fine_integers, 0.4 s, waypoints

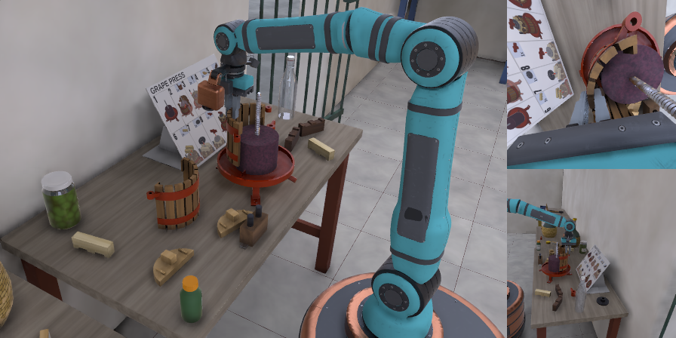R 662 84 204, 0 0 -100, -95 -31 0, 12. Camera -298 899 837, 61 -58 -55, -67 -74 4
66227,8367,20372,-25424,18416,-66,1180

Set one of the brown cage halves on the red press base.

65215,8123,18542,-25512,18311,54,0
